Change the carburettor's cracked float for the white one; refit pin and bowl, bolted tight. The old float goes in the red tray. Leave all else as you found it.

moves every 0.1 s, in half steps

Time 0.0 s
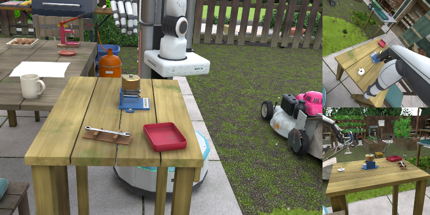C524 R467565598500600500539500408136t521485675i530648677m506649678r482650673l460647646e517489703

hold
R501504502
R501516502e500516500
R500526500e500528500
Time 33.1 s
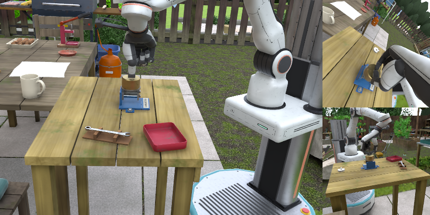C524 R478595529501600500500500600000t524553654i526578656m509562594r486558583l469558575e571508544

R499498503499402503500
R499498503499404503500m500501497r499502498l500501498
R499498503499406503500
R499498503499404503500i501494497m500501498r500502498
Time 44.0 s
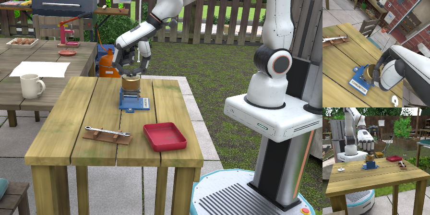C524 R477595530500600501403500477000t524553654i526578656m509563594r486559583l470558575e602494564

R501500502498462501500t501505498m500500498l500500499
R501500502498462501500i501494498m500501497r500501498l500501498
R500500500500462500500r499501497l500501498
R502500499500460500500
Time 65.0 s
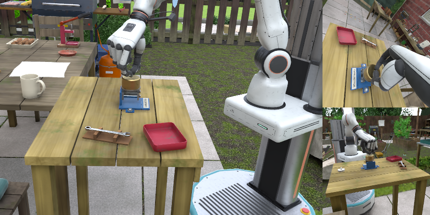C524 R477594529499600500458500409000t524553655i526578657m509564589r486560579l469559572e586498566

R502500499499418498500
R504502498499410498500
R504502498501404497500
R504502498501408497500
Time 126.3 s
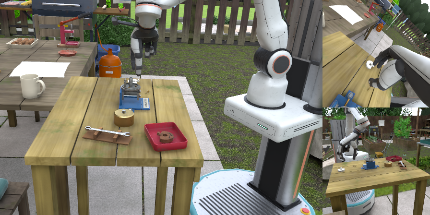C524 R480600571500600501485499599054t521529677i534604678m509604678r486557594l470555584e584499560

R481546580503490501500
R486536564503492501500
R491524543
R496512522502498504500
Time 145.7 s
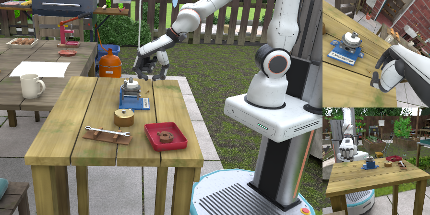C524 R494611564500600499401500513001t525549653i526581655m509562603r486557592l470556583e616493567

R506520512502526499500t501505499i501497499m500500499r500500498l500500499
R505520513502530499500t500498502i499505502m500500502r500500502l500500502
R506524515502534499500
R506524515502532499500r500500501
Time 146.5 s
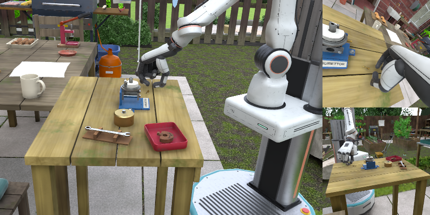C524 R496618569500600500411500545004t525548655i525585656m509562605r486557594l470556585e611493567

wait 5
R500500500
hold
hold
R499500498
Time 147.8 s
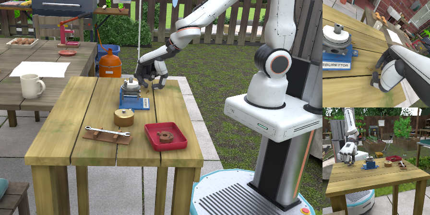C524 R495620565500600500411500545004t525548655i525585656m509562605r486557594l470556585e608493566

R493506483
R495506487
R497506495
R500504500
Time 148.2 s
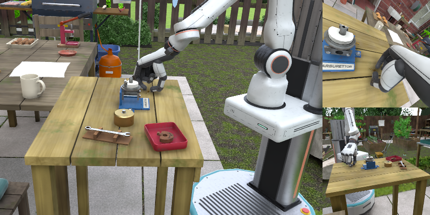C524 R494621563500600500411500545004t525548655i525585656m509562605r486557594l470556585e606494566

hold
hold
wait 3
R501500502
R501502502500498500500
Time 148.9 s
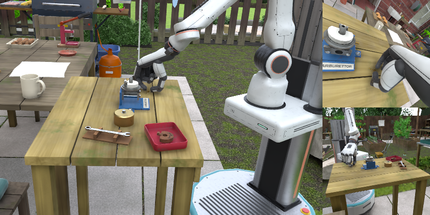C524 R494622563500600500411500545004t525548655i525585656m509562605r486557594l470556585e606494566

R500502500
R500502500
R500504500
hold
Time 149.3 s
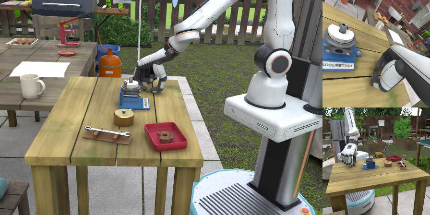C524 R494623563500600500410500544004t525548655i525585656m509562605r486557594l470556585e605494566

R502504499
R500500500
R501498502
hold
hold
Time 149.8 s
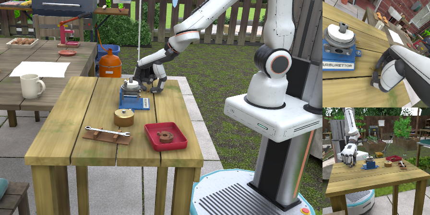C524 R494622563500600500410500544004t525548655i525585656m509562605r486557594l470556585e605494566

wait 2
Rt500505500i501497501
Rt500506500i501495501
R502500499t500506500
Rt500504500i500495500
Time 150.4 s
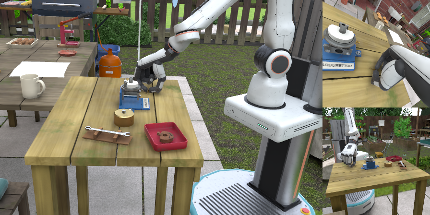C524 R494622563500600500410500544000t525554655i526581657m509562605r486557594l470556585e605494566

Rt500503500i500495500
Rt499503500i500495500
Rt500504500i501495500
Rt500501499i500498499
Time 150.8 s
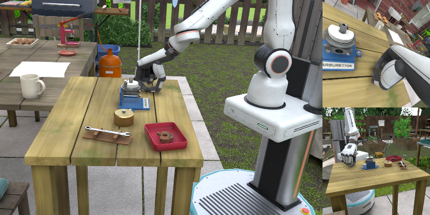C524 R494622563500600500410500544000t524556656i526577658m509562605r486557594l470556585e605494566

Rt501503497i501497497m500500496r500500496l501500497
hold
Rt501504498i501496498m500500495r500500496l501501496
Rm500500495r500500496l501501496
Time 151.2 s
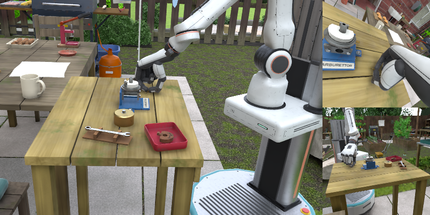C524 R494623563500600500410500544000t525556654i527577656m509562600r486557590l470556581e605494566

R500500500
Rm500500496r500501496l500501497
Rm500500496r500501496l500501497
hold
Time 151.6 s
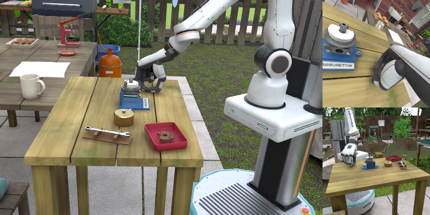C524 R494623563500600500410500544000t525556654i527577656m509562595r486558585l470558576e605494566

Rm500501496r499501497l500501497
hold
hold
R500498500r500502498
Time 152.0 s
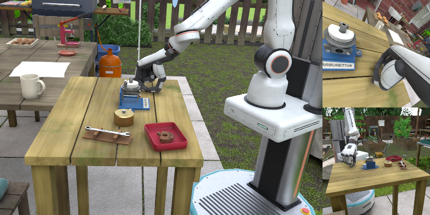C524 R494623563500600500410500544000t525556654i527577656m509563591r486558582l469559574e605494566

R500492500
R495476498498498496500
R490460494497494490500
R482454487495490482500
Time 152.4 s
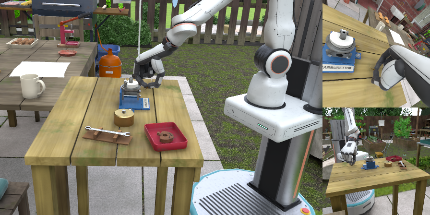C524 R493618563503600499410503543000t525556655i527577657m509563591r486560581l469559574e606494566

R475456482493486479500
R471460479492486477500
R469460475492484475500
R460456467491480471500
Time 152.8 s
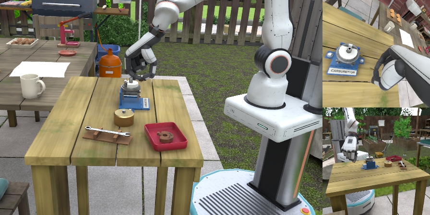C524 R487607557523597495408524531000t525556655i527577657m509563591r486560581l469559574e599495565

R451452458493478465500
R447456455494478463500
R451464458494478463500
R454474459495478464500
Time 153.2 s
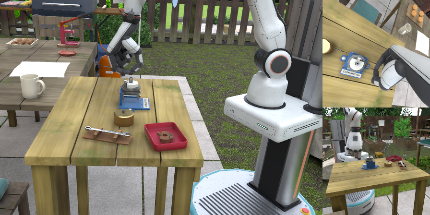C524 R477598548549587498414549514000t525556655i527577657m509563591r486560581l469559574e577501563

R463502459496480471500
R473526460498484474500
R486526473498490483500
R498510488
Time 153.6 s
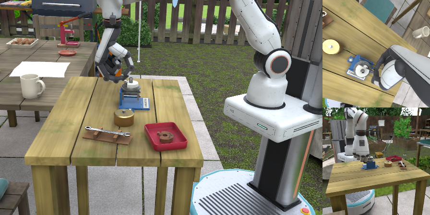C524 R472601541563578503422563505000t525556655i527577657m509563591r486560581l469559574e559513559

R504498498
hold
hold
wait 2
R502496499
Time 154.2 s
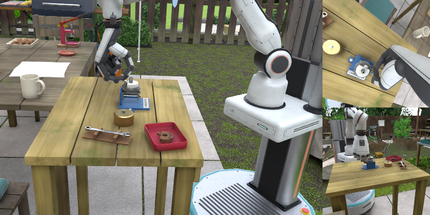C524 R472601541562578502422562505000t525556655i527577657m509563591r486560581l469559574e559513559

hold
R503496496500498500500
R503498494
hold
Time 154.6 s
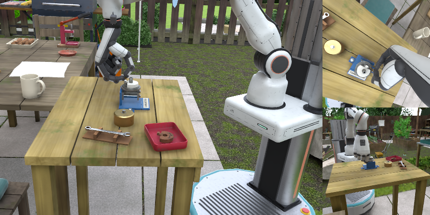C524 R472601539562578503422562504000t525556655i527577657m509563591r486560581l469559574e559513558

R502498495
R502498495
R503498494
R503500494
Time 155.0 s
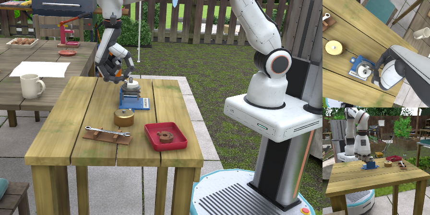C524 R473601538562578503422562504000t525556655i527577657m509563591r486560581l469559574e559513558

R503498492
R502498490
R502498490
R502500490
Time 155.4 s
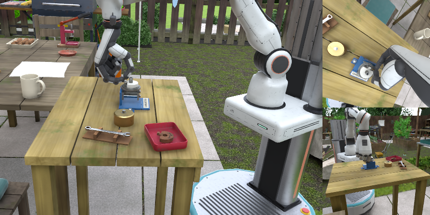C524 R473601536562578503422562504000t525556655i527577657m509563591r486560581l469559574e559513557

R503498489
R503498492
hold
hold
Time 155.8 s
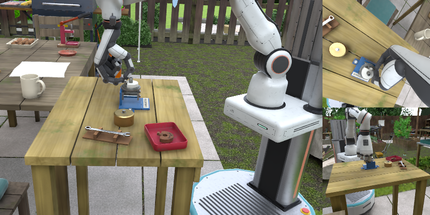C524 R473601535562578503422562504000t525556655i527577657m509563591r486560581l469559574e559514556

hold
R504498498
R503498494
R503498492
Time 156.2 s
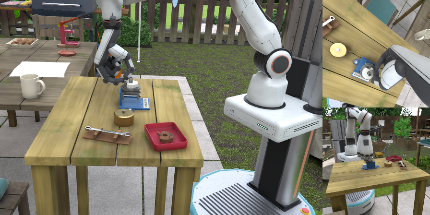C524 R473601534562578503422562504000t525556655i527577657m509563591r486560581l469559574e559513556

R503498494
Rt502504499
Ri500496498m500500501r500500501
hold
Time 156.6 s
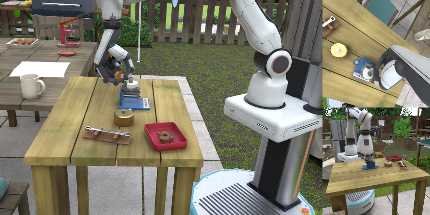C524 R473601534562578503422562504000t524556655i527577657m509563591r486560581l469559574e559513556

hold
R502500499t500502499i500498499m500500499r500500499
Rt499500500i501500500r500500499
Rt499499500i500501500
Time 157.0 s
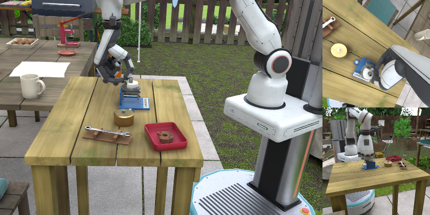C524 R473601533562578503422562504000t524555655i527577657m509563591r486560581l469559574e559514556

Rt499498500i500502500
Rt500497500i500503500
Rt500497500i500504500
Rt500492500i499509500m500499506r500499503l500499502
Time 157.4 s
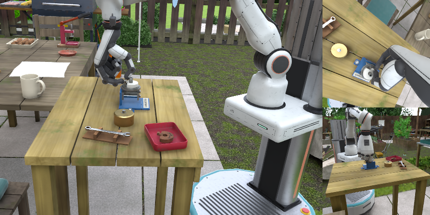C524 R473601533562578503422562504000t524552655i526581657m509563591r486560581l469559574e559514556

Rt500492500i498509500m500500508r500499505l500500505
Rm499499510r500499505l500499505
Rm499500508
Rm500500503r500500503l500499502
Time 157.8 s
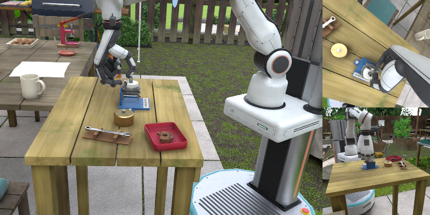C524 R473601533562578503422562504009t524545655i525589657m509562602r486559587l469558579e559514556

Rm500500503r500500503l500500502
Rm500500503l501500502
Rr500500503l501500502
R501496502r500500503l501500502
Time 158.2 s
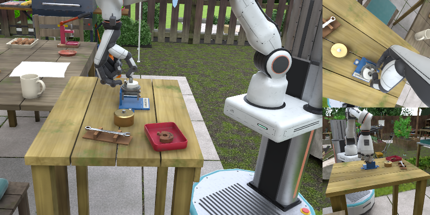C524 R473601533562578503422562504010t524544655i525589657m509561605r486559591l469557582e559514556

R498492505l500499502
R492488511r500499502
R488482515l500499501
R486480516r500499501l501499501
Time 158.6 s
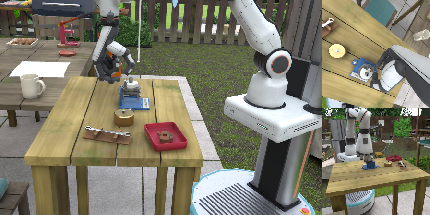C524 R470598536562578503422562504010t524544655i525589657m509561605r486558593l469556584e558514556

R491484514
R496490509
hold
hold
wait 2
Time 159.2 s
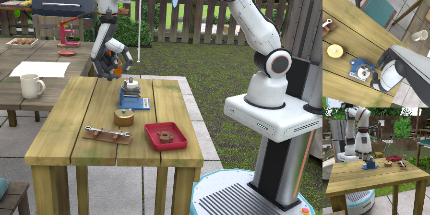C524 R469597537562578503422562504010t524544655i525589657m509561605r486557593l470555584e557515557

hold
Rt500499501i500501502m500500501
Rt501491510i498513514m499501516
Rt499469521i499533521m498513544
Rt501450519i504549516m497554565
Rt500455509i509541505m498582553
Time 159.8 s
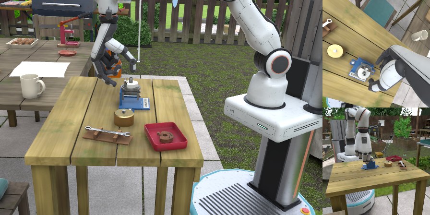C524 R469597537562578503422562504064t524514676i524624678m507576652r486557593l470555584e557515557

Rt498470499i505522499m500571526
Ri506506499m503538504
Ri504503499m503512499
Rt499498500
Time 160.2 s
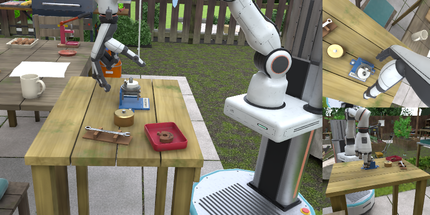C524 R469597537562578503422562504136t522485675i532646678m508647678r486557593l470555584e557515557

R503492496499498503500t499512502i501493501m501493500
R504482491499494507500t500518501i500486501m500487500
R509466473498488514500t500516501i500485501m500487500
R513452451499480523500t500510500i500489500m500488500
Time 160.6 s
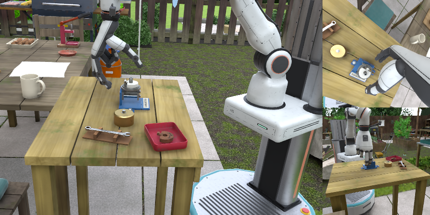C524 R470593534558581505419558500113t522501677i534634678m509636678r486557593l470555584e560512556

R517452428498472530500t500510500i500488500m500487500
R520470413494470532500t500512500i500488500m500488500
R522488403490468532500t500504500i500499500m500495500
R521500401488468533500t500507500i500497500m500496500r500500499l500500499
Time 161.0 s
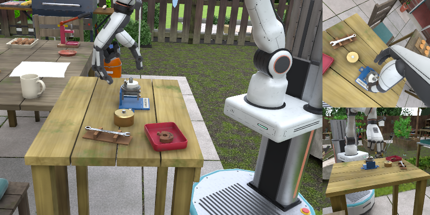C524 R472587516535593513410537478089t521512677i534622678m509623678r486557593l470555584e575504554

R521516406486468534500t500501500i500498500r500500501l500500501
R521540415482468534500t500503500m500495500
R519558432480468531500t500504500i500498500m500497500r499500500l501500500
R515566447480472526500t501516499i499493500m500492499r500500496l501501497
